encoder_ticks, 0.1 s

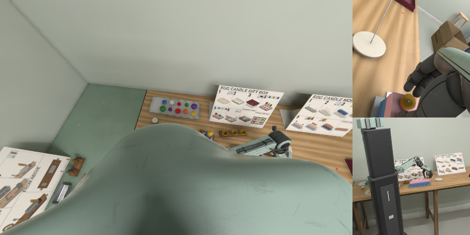R joints 85 22 83 -26 -80 44, 58 -629 901, 0 1 -100, -66 -76 -1, 36, tips 20 28 149, 31 83 150, 8 84 149, -13 49 77. Torso joints 725. Base. Camera 90 -14 1684, 43 -10 -90, -23 -97 0
3018,2300,2996,1752,1143,2552,36,20,28,149,31,83,150,8,84,149,-13,49,77,725,0,0,2048

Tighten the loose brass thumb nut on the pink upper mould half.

3058,2272,3039,1869,1212,2342,36,20,29,149,31,83,150,8,84,149,-13,49,79,725,0,0,2048
